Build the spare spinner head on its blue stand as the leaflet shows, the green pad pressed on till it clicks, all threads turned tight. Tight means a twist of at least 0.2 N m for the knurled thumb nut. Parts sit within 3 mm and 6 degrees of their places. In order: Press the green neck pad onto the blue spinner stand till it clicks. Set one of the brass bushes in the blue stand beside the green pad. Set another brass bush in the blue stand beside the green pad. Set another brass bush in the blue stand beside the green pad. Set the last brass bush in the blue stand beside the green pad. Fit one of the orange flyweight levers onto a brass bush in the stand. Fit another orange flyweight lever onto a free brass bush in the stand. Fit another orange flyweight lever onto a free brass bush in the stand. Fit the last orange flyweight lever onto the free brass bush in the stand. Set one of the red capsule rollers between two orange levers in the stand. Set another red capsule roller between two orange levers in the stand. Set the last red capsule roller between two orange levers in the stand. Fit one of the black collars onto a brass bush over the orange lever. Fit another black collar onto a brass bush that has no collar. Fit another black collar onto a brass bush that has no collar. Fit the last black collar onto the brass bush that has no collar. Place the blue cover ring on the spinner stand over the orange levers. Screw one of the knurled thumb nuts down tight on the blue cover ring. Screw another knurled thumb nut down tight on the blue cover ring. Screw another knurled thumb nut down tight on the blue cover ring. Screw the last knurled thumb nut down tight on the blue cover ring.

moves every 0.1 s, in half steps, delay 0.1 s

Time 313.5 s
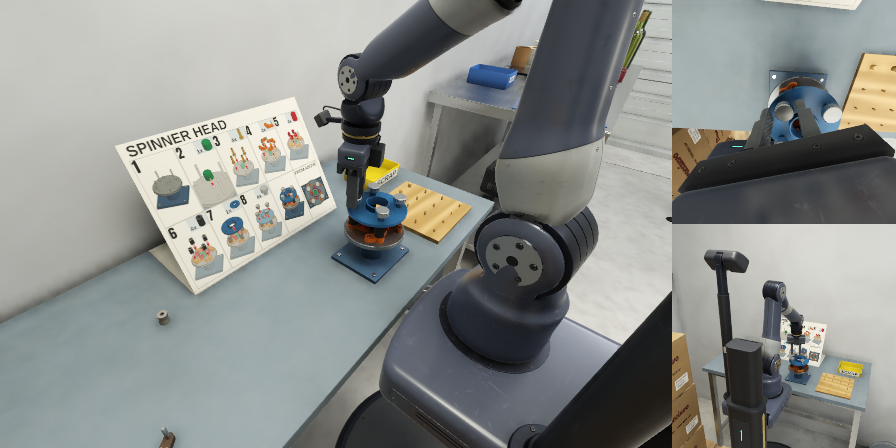C537 R511594391500600500512500599035e553479344

R502500499500380500500
R503498500500380500500
R501498502500382500500
R500500500500380500500
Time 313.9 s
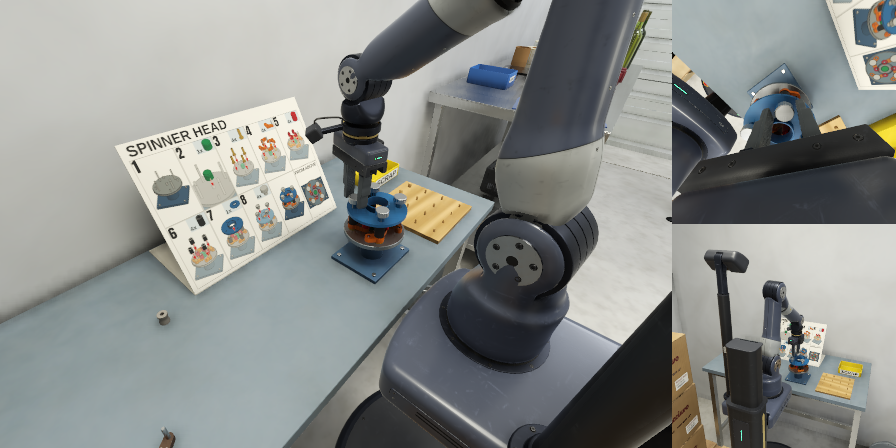C537 R512594391500600500430500572035e553479344

R500502500500382500500
R503500500500398500465
R501500502500478500500
R500498500500570500500
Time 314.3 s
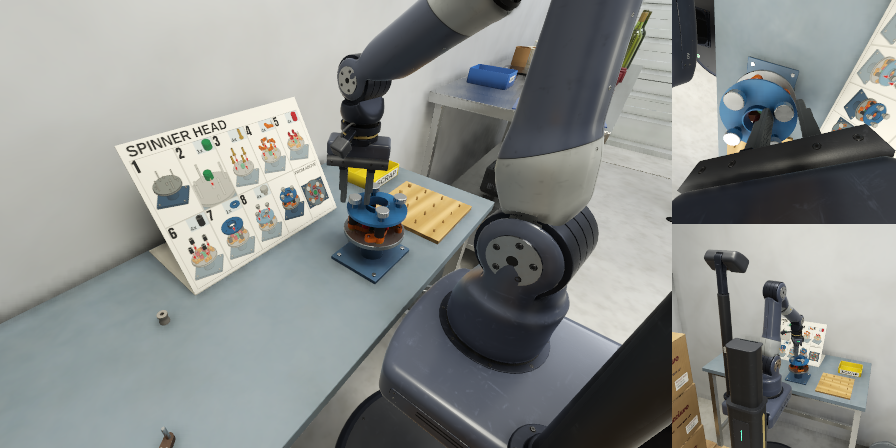C537 R512594391501600500400501504030e553479344

R500498500500610500500
R500498500500618500500
R500498500500622500500
R500498500500622500500
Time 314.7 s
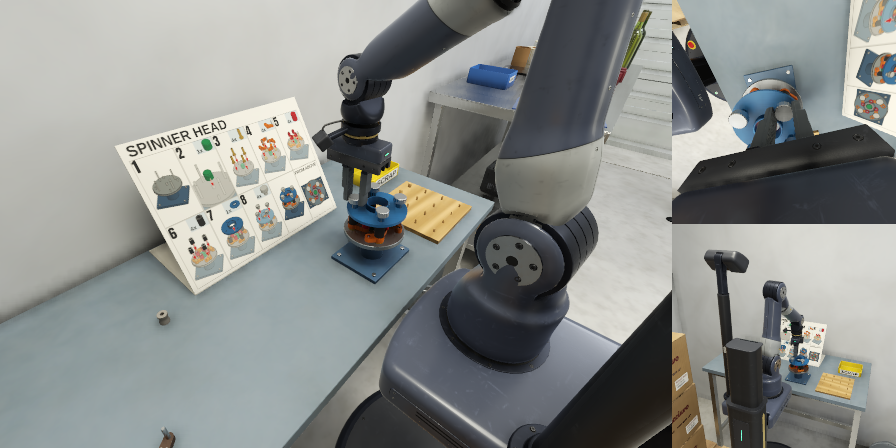C537 R512594391500600500433500575024e553479344

R500498500500618500500
R500498500500620500500
R500498500500620500500
R500498500500620500500
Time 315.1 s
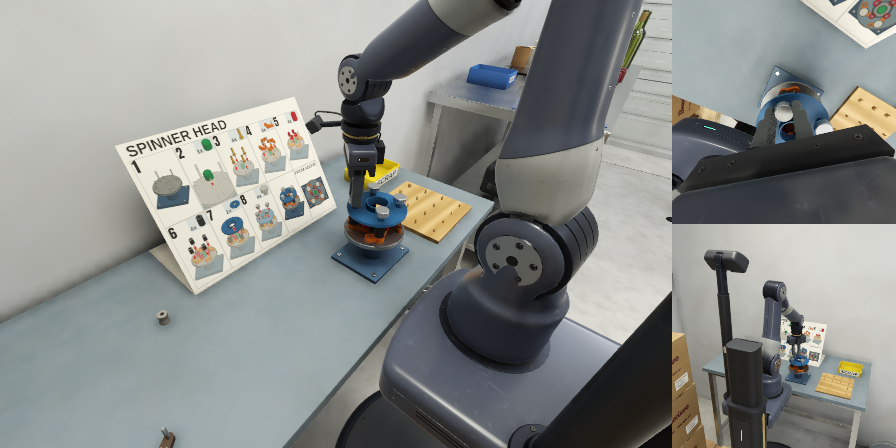C537 R512594391500600500517500599024e553479344

R500498500500616500500
R500498500500618500500
R500498500500620500500
R500498500500620500500
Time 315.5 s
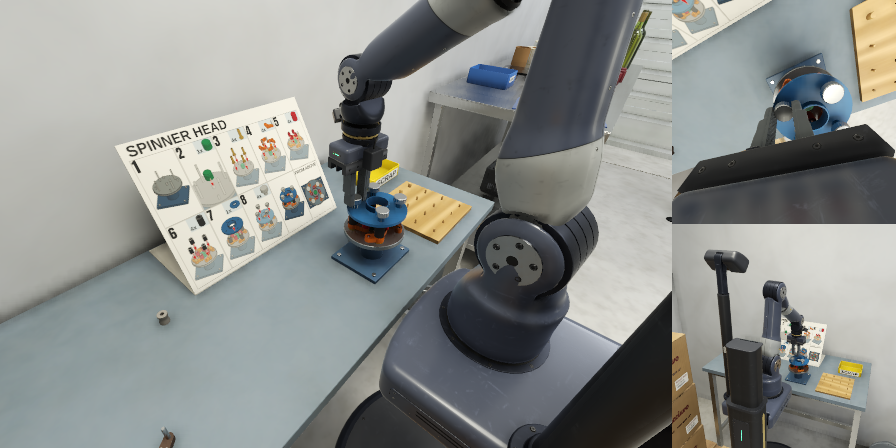C537 R512594391500600500587500549024e553479344

R500500500500618500500
R500500500500616500500
R500500500499620498500
R500500500499618498500
